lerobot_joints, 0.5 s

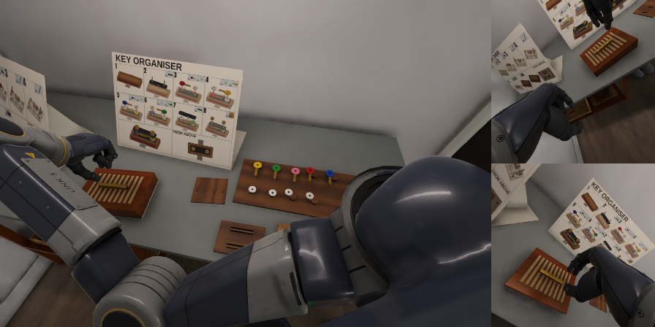R joints -60 71 42 56 -78 -93 54, 569 61 149, 2 -1 -100, 76 -65 3, 23, tips 15 27 125, 23 65 126, 7 66 126, -10 40 66, -21 39 59. L joints 57 81 -68 76 85 -81 -25, 558 323 151, -8 12 -99, -77 63 14, 18, tips 15 -24 124, 15 -70 125, 7 -44 74, -10 -40 66, -21 -39 59. Torso joints 509. Base. Head -34 50. Camera 98 -41 567, 54 -36 -76, -56 -83 0
{"right_j1.pos": -59.6, "right_j2.pos": 71.4, "right_j3.pos": 42.3, "right_j4.pos": 56.4, "right_j5.pos": -77.6, "right_j6.pos": -92.6, "right_j7.pos": 54.4, "right_grip.pos": 24, "right_thumb_x.pos": 14.7, "right_thumb_y.pos": 27.4, "right_thumb_z.pos": 124.6, "right_index_x.pos": 23.4, "right_index_y.pos": 65.4, "right_index_z.pos": 125.8, "right_middle_x.pos": 6.5, "right_middle_y.pos": 65.7, "right_middle_z.pos": 125.6, "right_ring_x.pos": -9.8, "right_ring_y.pos": 40.5, "right_ring_z.pos": 65.7, "right_little_x.pos": -21.4, "right_little_y.pos": 39.1, "right_little_z.pos": 59.2, "left_j1.pos": 57.1, "left_j2.pos": 80.5, "left_j3.pos": -67.7, "left_j4.pos": 75.8, "left_j5.pos": 84.8, "left_j6.pos": -81.3, "left_j7.pos": -24.9, "left_grip.pos": 18, "left_thumb_x.pos": 15.0, "left_thumb_y.pos": -24.0, "left_thumb_z.pos": 124.1, "left_index_x.pos": 15.1, "left_index_y.pos": -69.7, "left_index_z.pos": 125.0, "left_middle_x.pos": 6.5, "left_middle_y.pos": -43.8, "left_middle_z.pos": 74.1, "left_ring_x.pos": -9.6, "left_ring_y.pos": -40.5, "left_ring_z.pos": 65.6, "left_little_x.pos": -20.9, "left_little_y.pos": -39.1, "left_little_z.pos": 59.5, "t1.pos": 509.3, "forward.pos": 0.0, "left.pos": 0.0, "turn_left.pos": 0.0, "pan.pos": -33.9, "tilt.pos": 49.5}

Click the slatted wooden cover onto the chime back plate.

{"right_j1.pos": -69.9, "right_j2.pos": 70.4, "right_j3.pos": 39.2, "right_j4.pos": 74.6, "right_j5.pos": -82.5, "right_j6.pos": -103.4, "right_j7.pos": 44.8, "right_grip.pos": 24, "right_thumb_x.pos": 14.5, "right_thumb_y.pos": 27.7, "right_thumb_z.pos": 124.6, "right_index_x.pos": 23.2, "right_index_y.pos": 66.1, "right_index_z.pos": 125.8, "right_middle_x.pos": 6.6, "right_middle_y.pos": 65.8, "right_middle_z.pos": 125.6, "right_ring_x.pos": -9.9, "right_ring_y.pos": 40.1, "right_ring_z.pos": 65.9, "right_little_x.pos": -21.2, "right_little_y.pos": 39.2, "right_little_z.pos": 59.3, "left_j1.pos": 57.0, "left_j2.pos": 80.7, "left_j3.pos": -67.6, "left_j4.pos": 75.6, "left_j5.pos": 84.9, "left_j6.pos": -81.4, "left_j7.pos": -24.9, "left_grip.pos": 19, "left_thumb_x.pos": 15.0, "left_thumb_y.pos": -23.5, "left_thumb_z.pos": 124.0, "left_index_x.pos": 14.9, "left_index_y.pos": -69.4, "left_index_z.pos": 124.9, "left_middle_x.pos": 6.5, "left_middle_y.pos": -44.0, "left_middle_z.pos": 73.8, "left_ring_x.pos": -9.6, "left_ring_y.pos": -40.5, "left_ring_z.pos": 65.5, "left_little_x.pos": -21.1, "left_little_y.pos": -39.1, "left_little_z.pos": 59.2, "t1.pos": 507.1, "forward.pos": 0.1, "left.pos": 0.0, "turn_left.pos": 0.0, "pan.pos": -33.8, "tilt.pos": 49.5}
